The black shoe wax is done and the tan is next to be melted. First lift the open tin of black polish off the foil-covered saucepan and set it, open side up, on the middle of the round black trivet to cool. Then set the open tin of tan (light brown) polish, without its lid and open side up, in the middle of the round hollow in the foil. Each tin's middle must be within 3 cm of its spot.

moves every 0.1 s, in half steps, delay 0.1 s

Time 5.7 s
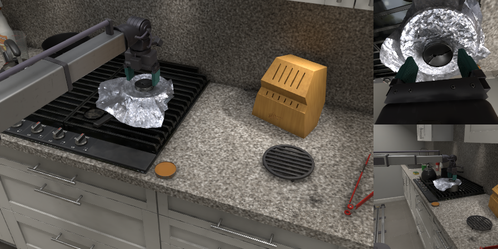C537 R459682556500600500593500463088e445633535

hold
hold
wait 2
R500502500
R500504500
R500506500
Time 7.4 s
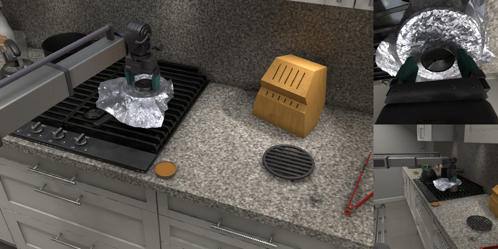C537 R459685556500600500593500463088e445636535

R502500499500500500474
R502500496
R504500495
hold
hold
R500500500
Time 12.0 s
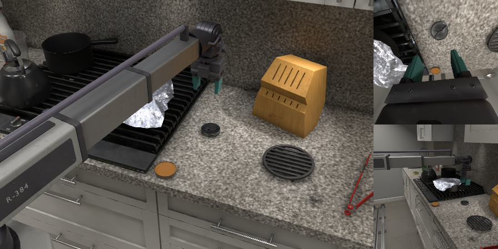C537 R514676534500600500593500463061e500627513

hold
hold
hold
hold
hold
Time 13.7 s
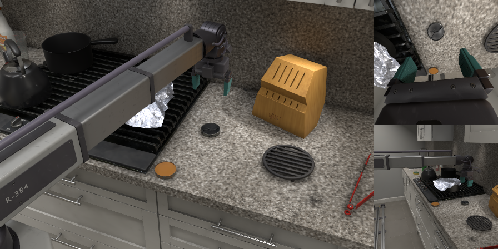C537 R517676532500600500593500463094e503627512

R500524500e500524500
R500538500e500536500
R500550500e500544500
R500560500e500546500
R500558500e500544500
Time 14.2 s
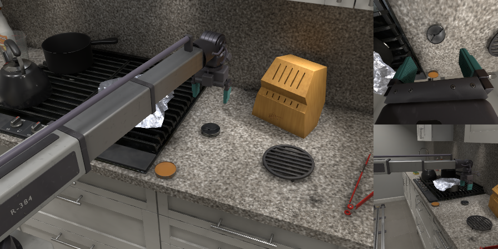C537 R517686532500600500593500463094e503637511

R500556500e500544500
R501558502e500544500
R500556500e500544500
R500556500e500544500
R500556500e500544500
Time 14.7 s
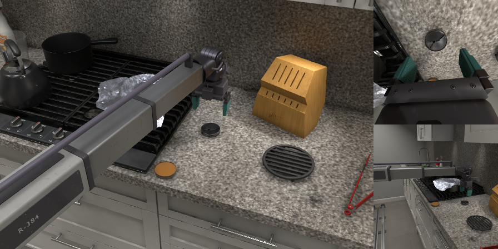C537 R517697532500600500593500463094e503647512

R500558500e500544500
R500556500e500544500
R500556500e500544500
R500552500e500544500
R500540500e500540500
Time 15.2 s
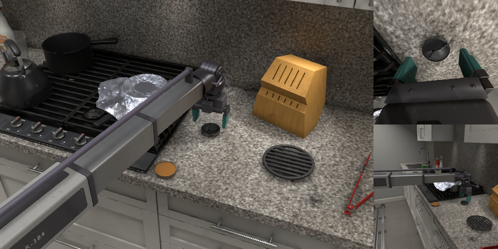C537 R517711532500600500593500463094e503662512

R500524500e500524500
hold
hold
hold
hold
hold
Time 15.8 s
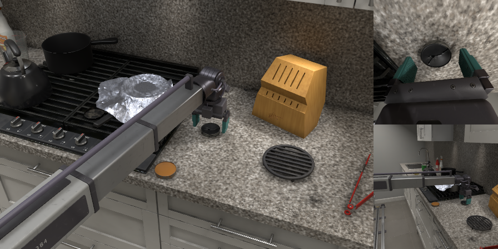C537 R517714532500600500593500463094e503665512

hold
R500504500
R500506500
R500506500
R500508500
R500508500
R500508500
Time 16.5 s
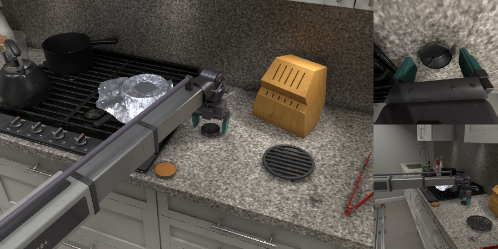C537 R517715532500600500593500463094e503667512

R500508500
R500508500
hold
R500502500
hold
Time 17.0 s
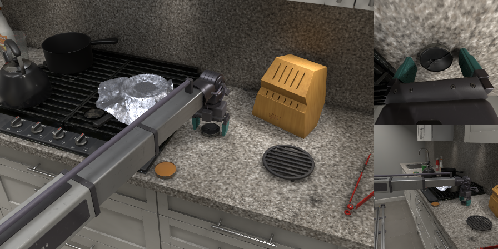C537 R517717532500600500593500463094e503669512

hold
R500500500500500500468
R499500498
hold
R499500498
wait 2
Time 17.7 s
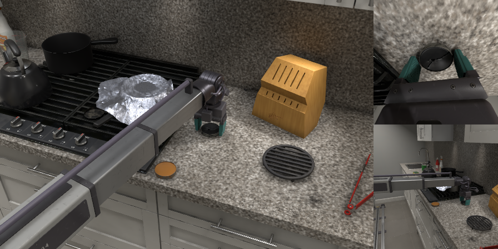C537 R517717532500600500593500463071e503669511

hold
hold
R500500500500500500495
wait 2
R500496500
R500482500e500482500
R500464500e500466500
R500452500e500456500
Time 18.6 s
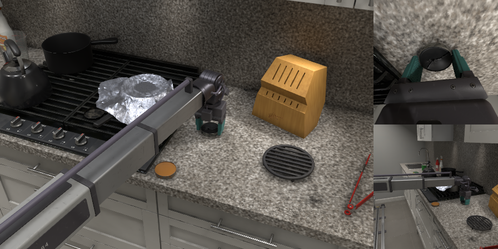C537 R517716532500600500593500463066e503667511

R500448500e500454500
R500454500e500456500
R500464500e500464500
hold
hold
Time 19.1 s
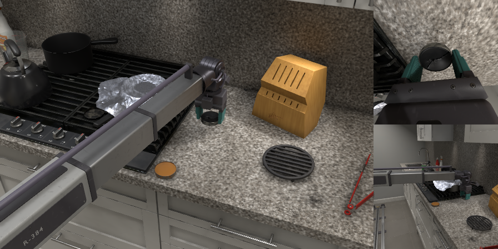C537 R517704532500600500593500463066e503655511

hold
B500496500
B500484500
B500472500
B500467501
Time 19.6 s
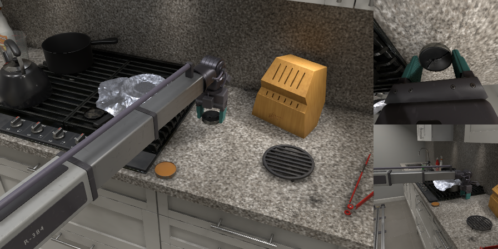C537 R518704531500600500593500463066e505655510

B500476501
hold
hold
hold
hold
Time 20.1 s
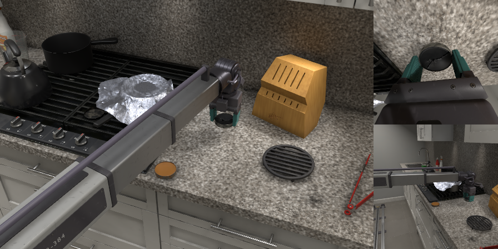C537 R527704528500600500593500463066e514655507

hold
hold
R520500483
R546500465
R568500447
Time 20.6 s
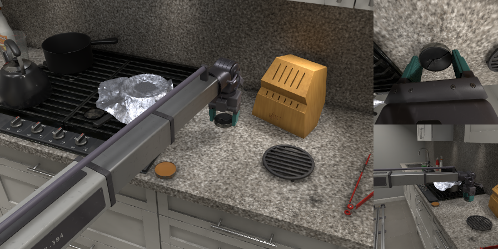C537 R530704525500600500593500463066e518655504

R579500439
R586500431
R586500431
R586500431
R587500433
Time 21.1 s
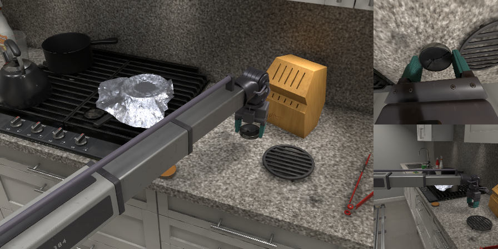C537 R550704510500600500593500463066e534655491

R587500433
R582500436
R568500447
R550500459
R530500476
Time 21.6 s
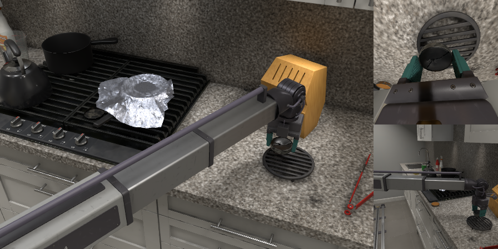C537 R572704493500600500593500463066e553655477

R513500491
R505500497
hold
hold
hold
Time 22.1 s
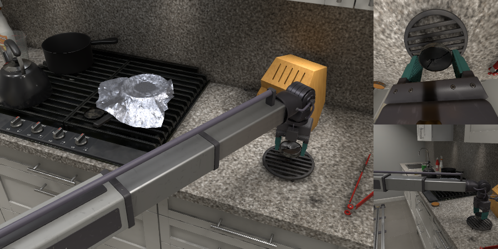C537 R576704490500600500593500463066e557655474

R500504500
R500518500e500518500
R500534500e500534500
R500542500e500542500
R500538500e500538500
R500524500e500524500
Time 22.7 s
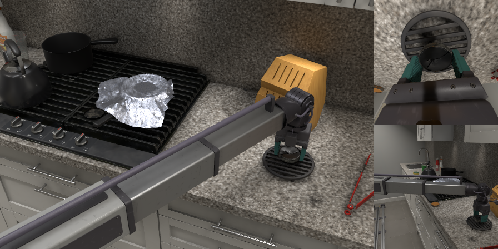C537 R576710490500600500593500463066e557661474

hold
hold
hold
R500500500500500500517
R499500498
hold
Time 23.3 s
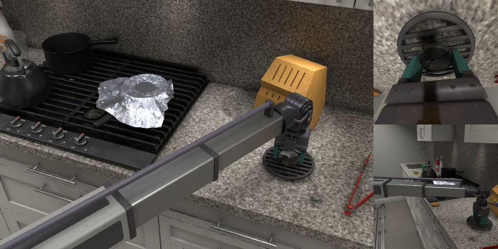C537 R576713490500600500593500463066e557664474

hold
hold
hold
hold
hold
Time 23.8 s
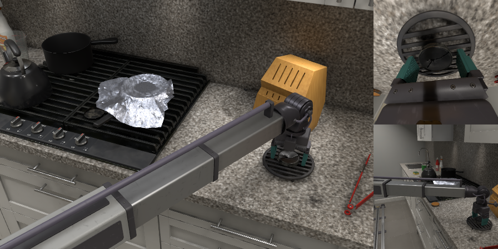C537 R576713490500600500593500463083e557664474

R500496500
R500482500e500482500
R500468500e500468500
R500464500e500464500
R500472500e500472500
hold
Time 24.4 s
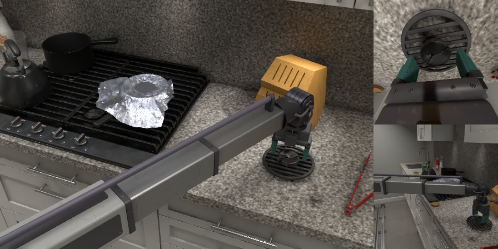C537 R576708490500600500593500463083e557659474

hold
hold
hold
R476500497500490500511
R450500496500480500500
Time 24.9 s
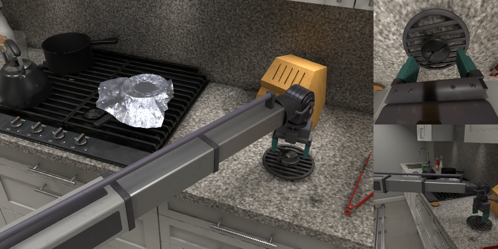C537 R576706490500600500593500463083e557657474

R425500495500472500500
R409500494500466500500
R404500493500462500500
R404500493500462500500
R404500493498464501500
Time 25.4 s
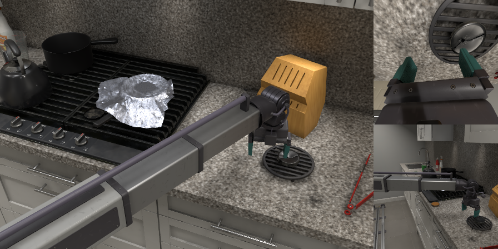C537 R556706488500600500599500489094e538657471

R404500493498464501500
R404500493500462500500
R404500493501462502500
R404500493501464502500
R402500494500462500500
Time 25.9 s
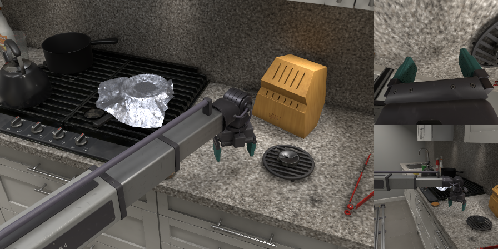C537 R530706486500600500597500525094e513657467

R404500493498462501500
R404500493498462501500
R405500494500464500500
R404500493501464502500
R405500492501464502500
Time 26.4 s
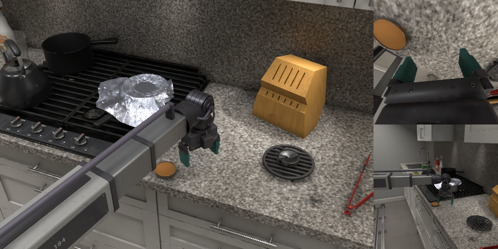C537 R504706484501600500582499557094e489657463

R411500492500464500500
R425500495498470501500
R443500496498478501500
R467500499501488502500
R484500499501494502500
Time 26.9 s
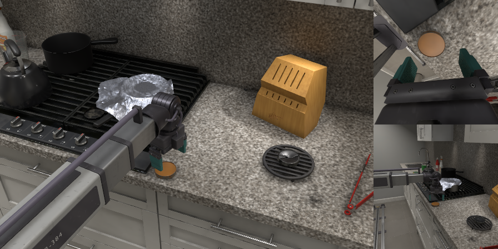C537 R481706482501600500561500579094e469657460

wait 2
R500500500
hold
R500502500
R500510500e498510501
R500526500e498526501
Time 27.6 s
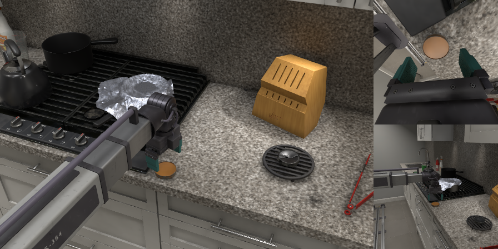C537 R480706482500600500560500580094e469657460

R500538500e498538501
R500538500e498538501
R500526500e498526501
hold
hold
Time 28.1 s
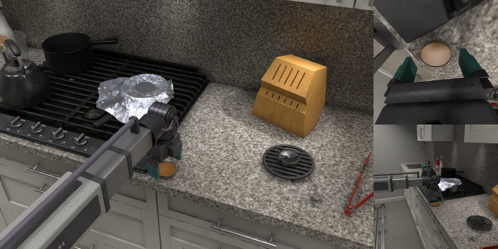C537 R480714482500600500560500580094e469665460

hold
hold
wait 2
R500502500
R500506500
R500508500
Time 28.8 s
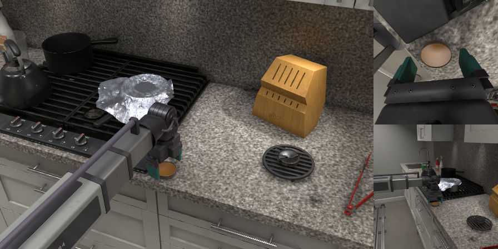C537 R480715482500600500560500580094e469666460

R500508500
R500508500
R500508500
R500508500
R500506500
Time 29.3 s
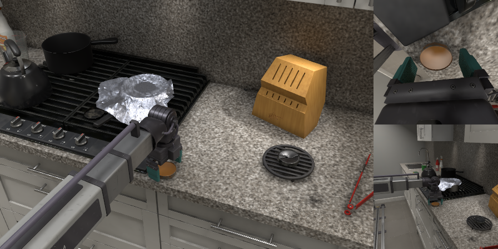C537 R480716482500600500560500580094e469668460

R500506500
hold
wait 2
R500500500500500500468
R499500498
hold
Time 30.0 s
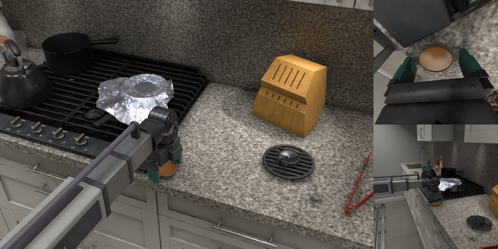C537 R480717482500600500560500580094e469669460

hold
hold
hold
hold
hold
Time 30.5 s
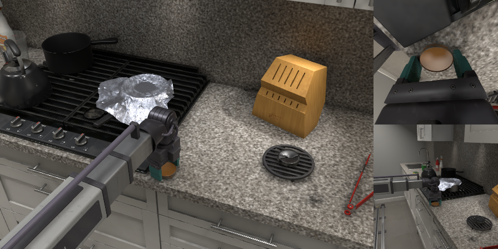C537 R480717482500600500560500580068e469669459

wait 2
R500498500500500500495
R500488500e500488500
R500476500e500476500
R500464500e500464500
R500454500e500460500
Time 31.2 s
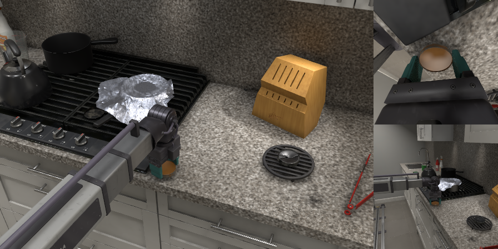C537 R480715482500600500560500580066e468666459

R500444500e500456500
R500442500e500456500
R500442500e500456500
R500442500e500456500
R500442500e500456500
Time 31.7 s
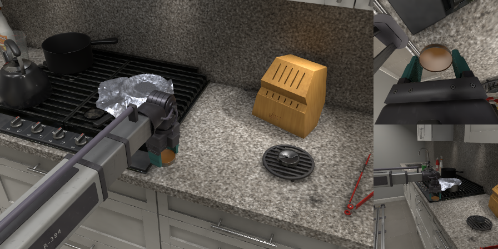C537 R480703482500600500560500580066e468654459

R500442500e500456500
R500444500e500456500
R500442500e500456500
R500442500e500456500
R500442500e500456500
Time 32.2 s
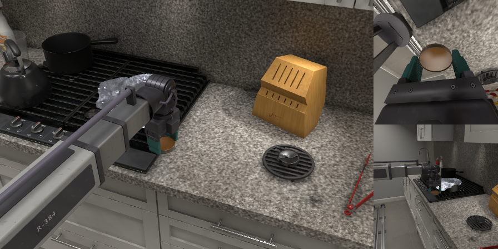C537 R480689482500600500560500580066e469639459

R500442500e500456500
R500446500e499456498
R500454500e499456498
R500468500e500468500
hold
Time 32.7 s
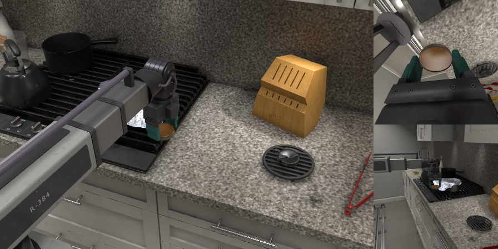C537 R480677482500600500560500580066e469627459

R500500500
hold
hold
R491498526
R484498556
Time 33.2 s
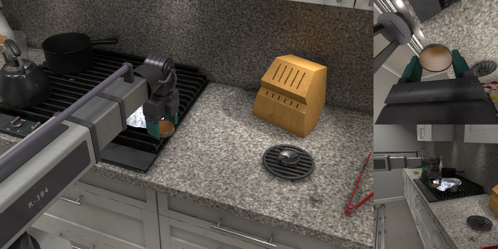C537 R480676482500600500560500580066e469628459

R477500585
R475502602
R472500609
R470500610
R469500611
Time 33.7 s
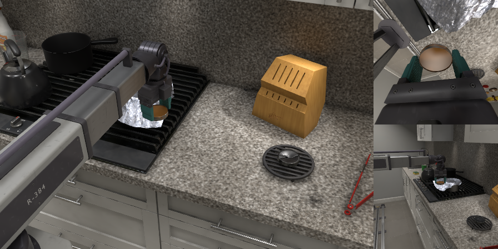C537 R473676507500600500560500580066e463627487

R470500610
R472500609
R470500610
R471500607
R473500603
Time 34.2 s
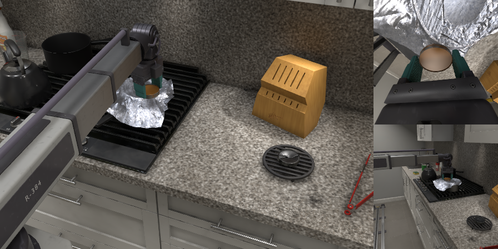C537 R464676537500600500560500580066e457627516

R479500584
R482500564
R490500537
R496500518
R499500506
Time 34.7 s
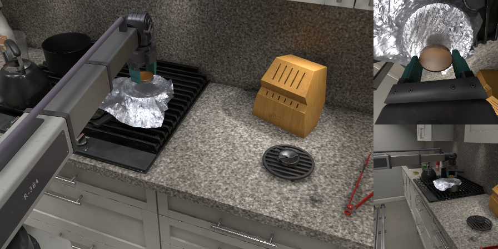C537 R460676554500600500560500580066e454627530

hold
hold
R500506500
R500518500e500518500
R500534500e500532500
R500542500e500542500
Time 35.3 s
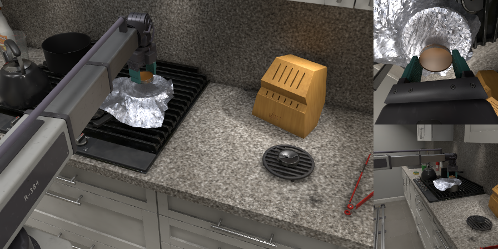C537 R460679555500600500560500580066e454631530

R500540500e500540500
R500524500e500524500
hold
hold
R500500500
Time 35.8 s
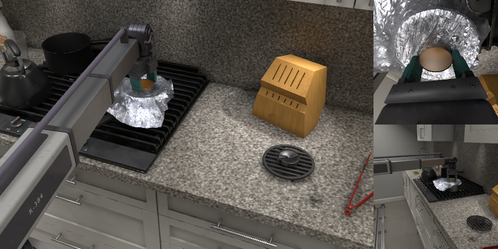C537 R460685555500600500560500580066e454637530

hold
hold
R500500500500500500517
R499500498
hold
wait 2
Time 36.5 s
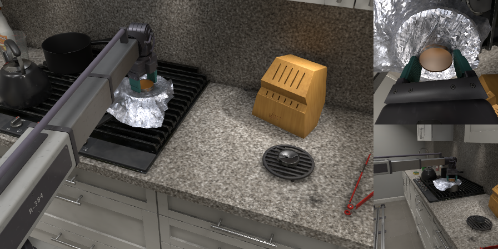C537 R459685555500600500560500580080e454637530

hold
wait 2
R500498500
R500486500e500486500
R500470500e500470500
R500456500e500460500
